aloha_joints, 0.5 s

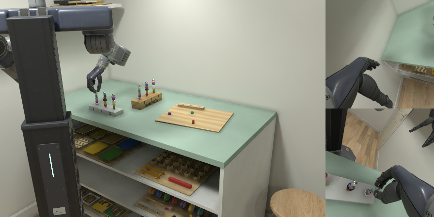R joints 15 69 -64 24 92 -94 -111, 576 -150 121, 0 0 -100, -45 89 0, 10, tips 15 33 125, 24 58 126, 6 57 126, -10 40 66, -22 39 59. L joints -44 40 52 113 -24 -98 -24, 496 183 245, 0 0 -100, -100 0 0, 96, tips 15 12 123, 21 -106 124, 4 -106 125, -13 -107 122, -28 -104 102. Torso joints 662. Base. Camera -1255 -245 683, 92 -15 -36, -17 -98 -2
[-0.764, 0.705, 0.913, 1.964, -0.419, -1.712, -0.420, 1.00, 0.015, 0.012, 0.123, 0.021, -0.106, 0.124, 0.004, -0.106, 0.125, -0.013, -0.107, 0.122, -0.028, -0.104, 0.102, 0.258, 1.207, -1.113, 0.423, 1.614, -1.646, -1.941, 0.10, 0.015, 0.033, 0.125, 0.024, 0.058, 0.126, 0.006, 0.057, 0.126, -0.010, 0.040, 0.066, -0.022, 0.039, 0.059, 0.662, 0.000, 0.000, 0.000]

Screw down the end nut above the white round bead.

[-0.765, 0.706, 0.912, 1.965, -0.420, -1.713, -0.419, 1.00, 0.015, 0.012, 0.123, 0.021, -0.106, 0.124, 0.004, -0.106, 0.125, -0.013, -0.107, 0.122, -0.028, -0.104, 0.102, 0.352, 1.171, -1.153, 0.572, 1.647, -1.556, -1.761, 0.00, 0.015, 0.043, 0.122, 0.023, 0.054, 0.124, 0.007, 0.055, 0.124, -0.009, 0.040, 0.061, -0.020, 0.039, 0.055, 0.662, 0.000, 0.000, 0.001]
